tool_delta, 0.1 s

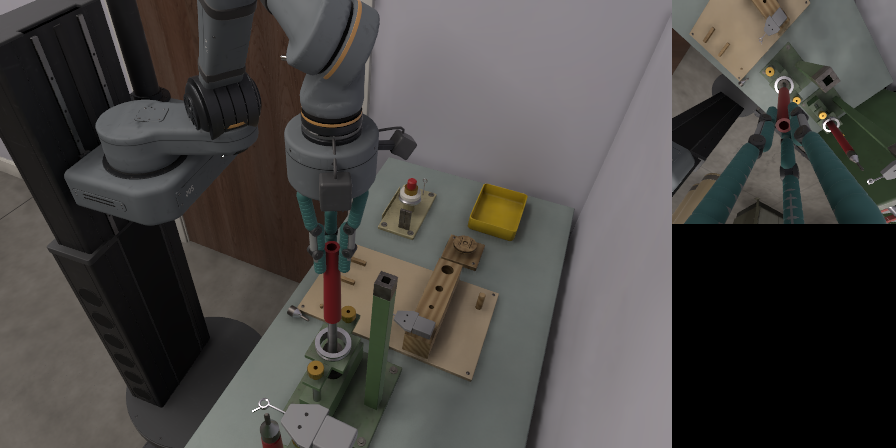R -5 480 447, 0 100 0, 90 0 -44, 21. Base. Camera 805, 0 68 73, 100 0 0

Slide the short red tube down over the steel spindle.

R500500529500500500491 B500500500
